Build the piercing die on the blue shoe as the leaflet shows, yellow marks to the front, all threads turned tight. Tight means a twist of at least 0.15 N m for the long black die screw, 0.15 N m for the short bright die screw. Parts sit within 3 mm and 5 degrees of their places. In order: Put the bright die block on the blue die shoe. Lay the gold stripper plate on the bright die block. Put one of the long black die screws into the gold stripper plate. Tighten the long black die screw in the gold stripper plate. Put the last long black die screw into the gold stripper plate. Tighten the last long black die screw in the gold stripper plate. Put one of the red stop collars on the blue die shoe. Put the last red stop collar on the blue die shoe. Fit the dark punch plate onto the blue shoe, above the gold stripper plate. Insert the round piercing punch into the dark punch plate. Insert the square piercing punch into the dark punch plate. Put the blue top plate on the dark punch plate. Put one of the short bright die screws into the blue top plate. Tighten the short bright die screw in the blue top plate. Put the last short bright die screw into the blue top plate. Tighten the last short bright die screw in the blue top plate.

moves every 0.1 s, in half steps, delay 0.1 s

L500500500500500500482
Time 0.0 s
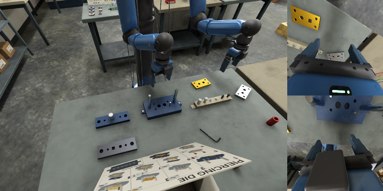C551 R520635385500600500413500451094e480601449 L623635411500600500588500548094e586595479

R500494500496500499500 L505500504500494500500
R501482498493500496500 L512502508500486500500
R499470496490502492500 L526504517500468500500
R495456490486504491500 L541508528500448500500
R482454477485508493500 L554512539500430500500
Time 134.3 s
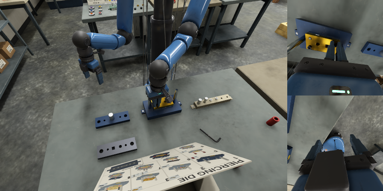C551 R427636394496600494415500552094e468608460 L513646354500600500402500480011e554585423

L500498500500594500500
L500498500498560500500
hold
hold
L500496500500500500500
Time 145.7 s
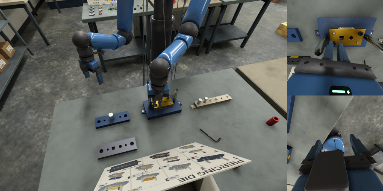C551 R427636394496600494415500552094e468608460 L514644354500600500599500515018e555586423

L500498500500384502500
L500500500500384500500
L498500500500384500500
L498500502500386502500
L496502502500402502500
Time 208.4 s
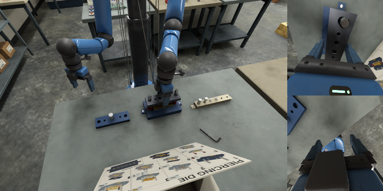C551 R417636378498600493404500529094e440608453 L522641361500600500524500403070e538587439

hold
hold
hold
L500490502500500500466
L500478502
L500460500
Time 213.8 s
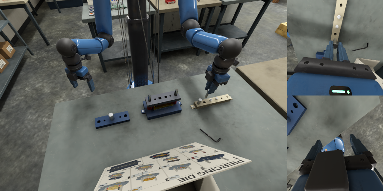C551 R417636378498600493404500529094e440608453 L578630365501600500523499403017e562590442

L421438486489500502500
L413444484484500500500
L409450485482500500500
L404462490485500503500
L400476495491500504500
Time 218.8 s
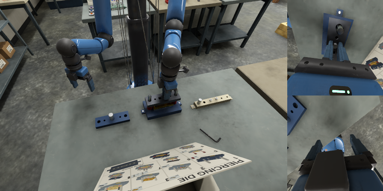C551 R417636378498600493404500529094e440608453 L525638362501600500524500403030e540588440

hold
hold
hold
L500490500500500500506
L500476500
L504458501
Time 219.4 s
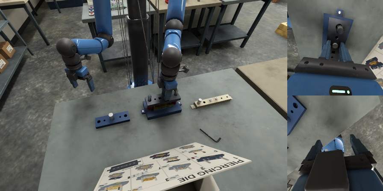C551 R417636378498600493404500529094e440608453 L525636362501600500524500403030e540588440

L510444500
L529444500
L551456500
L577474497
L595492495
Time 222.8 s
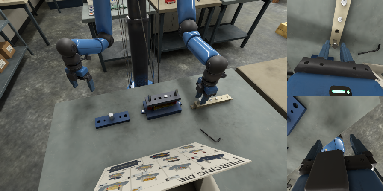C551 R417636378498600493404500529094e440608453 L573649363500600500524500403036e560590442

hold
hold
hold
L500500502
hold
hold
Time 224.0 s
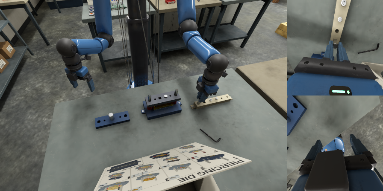C551 R417636378498600493404500529094e440608453 L573645363500600500524500403017e560590442

L496434501
L484428496
L471426493
L455428492498500500500
L441430488494500501500
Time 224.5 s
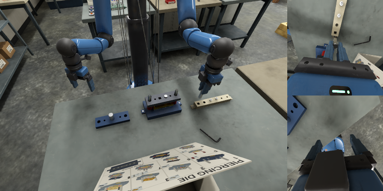C551 R417636378498600493404500529094e440608453 L568626362501600499524499403017e558588439

L429436486487500501500
L424444484482502500500
L417460487485502501500
L412474490493500503500
L407486495497500503500
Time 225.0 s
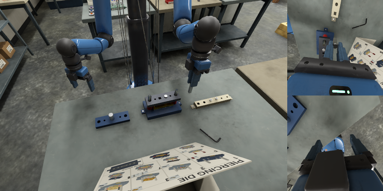C551 R417636378498600493404500529094e440608453 L547611358500599488524488404017e548587437

L403496500501502502500
L407504503506502501500
L414510507510500502500
L434524511515500499500
L457534510517502498500
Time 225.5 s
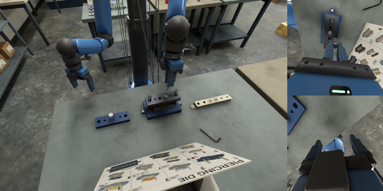C551 R417636378498600493404500529094e440608453 L522612359499600493523493403017e537583435

L478542505513500499500
L493542503
L500530502
L500518500
L500508500
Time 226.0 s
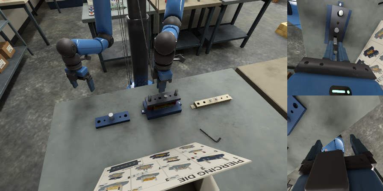C551 R417636378498600493404500529094e440608453 L518622360500600500523500403017e536583435

hold
hold
hold
hold
hold
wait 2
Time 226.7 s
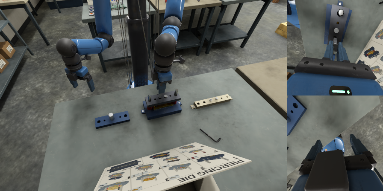C551 R417636378498600493404500529094e440608453 L518623360500600500523500403017e536583435

hold
L500502502
L500504502500502500500
L502506500
L502508500
L501512502498500500500
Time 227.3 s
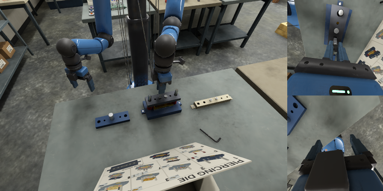C551 R417636378498600493404500529094e440608453 L518624360500600500522500403017e536583436

L501512502
L500508500
L500506500
hold
hold
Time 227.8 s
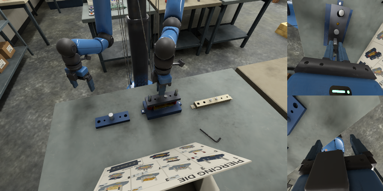C551 R417636378498600493404500529094e440608453 L518627360500600500522500403017e536584436

hold
L500504500
L500510500
L500520500
L500528500
L500532502
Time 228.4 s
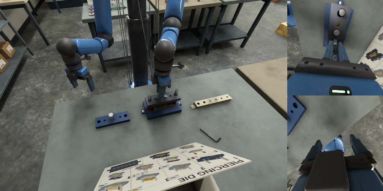C551 R417636378498600493404500529094e440608453 L518630360500600500522499403017e536585437

L500532502
L500528502
L500520502
L500510502
L500506502
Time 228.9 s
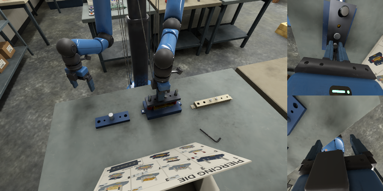C551 R417636378498600493404500529094e440608453 L518638360500600499522499403017e536586438

hold
hold
hold
L500504502502500500513
L500500502
hold
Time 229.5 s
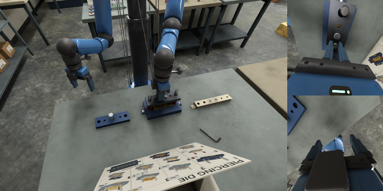C551 R417636378498600493404500529094e440608453 L518638360500600500522500403017e536585438

hold
hold
hold
hold
hold
hold
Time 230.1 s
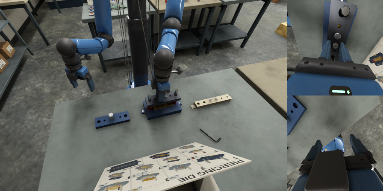C551 R417636378498600493404500529094e440608453 L518638360500600500522500403030e536586438

R506500493500506500482 L500488500
R512502482500514498500 L502476500
R524502467500526498500 L504458501
R538504451503536497500 L510446500500496500500
R552506436503548497500 L530448503498488500500
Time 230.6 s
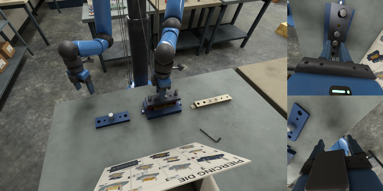C551 R421637373498600494410501543076e440607450 L518631360500600500523500403030e536585437

R562508428503556497500 L552458506499478498500
R568506427503558497500 L578474510499468498500
R574506431503558497500 L595488514497460497500
R579508434501558496500 L604498520496456499500
R580508438500556498500 L605500524496454499500
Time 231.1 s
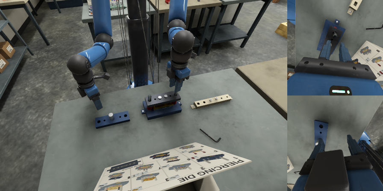C551 R441639351499600499449501586076e445599430 L541623363502600497553496415030e546590441

R569514450502546499500 L606500529494452499500
R554522463500536498500 L607502535490452498500
R532524479500522498500 L605502543490450498500
R516520491500510498500 L604502547490448500500
R505512497498504500500 L603504553492448500500
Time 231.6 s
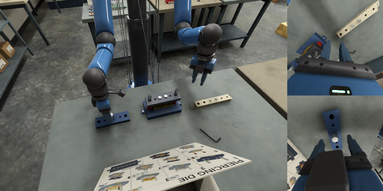C551 R454645343500600501476499597076e449594422 L570623373506599490586490450030e557597452

R500504500 L599504558492448500500
L594504563492446500500
R500500500 L589504566494446501500
L582504570493448503500
L577504573493448503500
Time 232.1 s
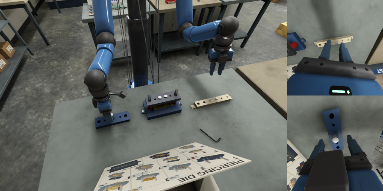C551 R454646342500600500477500597076e449594422 L594624389510599487599489495030e563602463

L573506576493448503500
L568506577493448503500
L562504580493448504500
L555504581493450504500
L546504574493454504500
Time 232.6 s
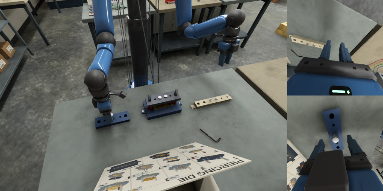C551 R454646342500600500476500597076e449594422 L613626411513598485589495545030e566607476

L537504564493460504500
L524502547496472501500
L513500525498484500500
R500500500 L506500512500492500500
L501500502500498500500
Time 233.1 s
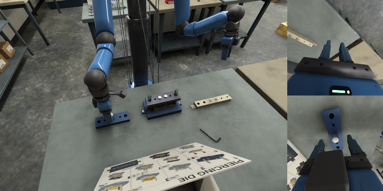C551 R454646342500600500476500597076e449594422 L620627424515598485573500568030e564609485

hold
hold
R501504502
R503510503
R505522503
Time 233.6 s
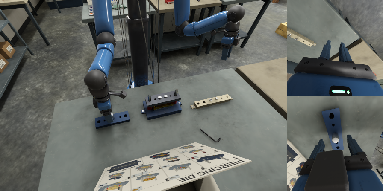C551 R454646343500600500476500597076e449594422 L620627424515598485573500568030e564609485

R506532501500500498500
R504538501
R500540500
R500540502
R500536502
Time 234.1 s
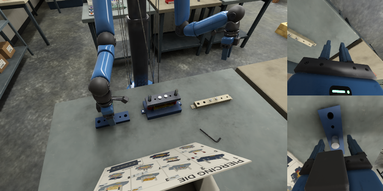C551 R455657343501600500476500597076e450594422 L620627424515598485573500568030e564609485

R500524500
R500514500
R500506500
hold
hold
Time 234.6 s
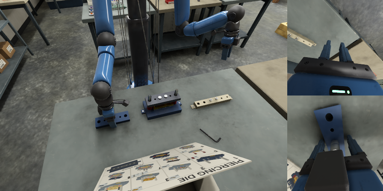C551 R455661343501600500476500597076e450594422 L620627424515598485573500568030e564609485

hold
hold
R500500500500500500460
R500500500500500500460
R500498500500500500460
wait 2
R500500500500500500460
R500500500500500500490
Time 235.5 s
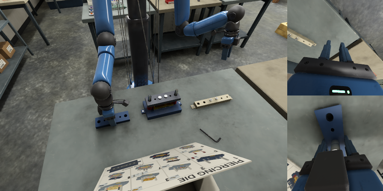C551 R455661343501600500476500597056e450594422 L620627424515598485573500568030e564609485

R500500500500500500490
R500500500500500500490
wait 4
R500494500
R500486500
R502468500
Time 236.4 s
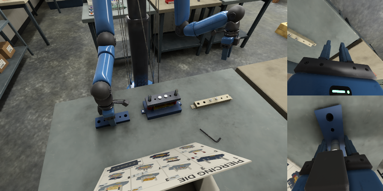C551 R455661343501600500476500597056e450594423 L620627424515598485573500568030e564609485

R508446500
R522424501
R536404504
R550398505
R560400506
